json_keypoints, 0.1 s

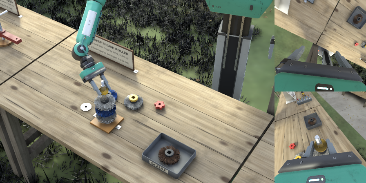R 584 -492 213, 41 68 -61, 85 -52 -1, 42. L 475 249 486, 0 0 -100, 0 -100 0, 110. Camera 1862 150 1518, -69 -26 -68, -32 95 -3
{"right": {"points": [534.3, -573.2, 286.2, 557.4, -475.6, 213.3, 610.4, -508.3, 213.0]}, "left": {"points": [474.8, 249.0, 606.2, 474.7, 184.1, 486.2, 474.6, 314.1, 486.3]}}

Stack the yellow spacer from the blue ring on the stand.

{"right": {"points": [533.9, -573.2, 250.3, 561.2, -478.4, 177.1, 605.9, -506.1, 176.8]}, "left": {"points": [475.1, 249.2, 606.1, 475.0, 184.2, 486.1, 474.9, 314.2, 486.1]}}
